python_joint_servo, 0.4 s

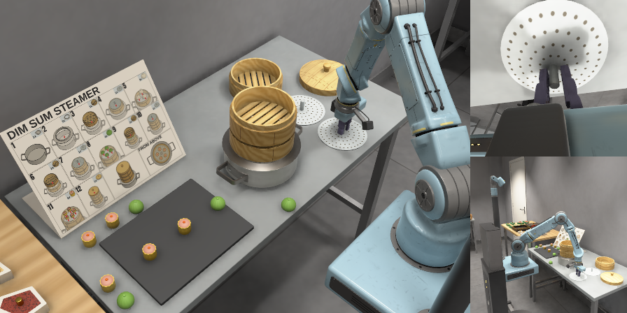R joints 31 52 -2 108 -2 23 -41, 474 -264 22, 0 0 -100, -1 -100 0, 18. Torso joints 535. Base. Camera -119 817 1085, 49 -51 -70, -72 -70 1
arm.servo_j([0.543, 0.910, -0.032, 1.881, -0.034, 0.407, -0.723])
arm.gripper.move(0.018)
torso.move(0.535)
base.move(0.000, 0.000, 0.000)

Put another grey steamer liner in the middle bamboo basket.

arm.servo_j([0.543, 0.909, -0.032, 1.880, -0.035, 0.409, -0.723])
arm.gripper.move(0.008)
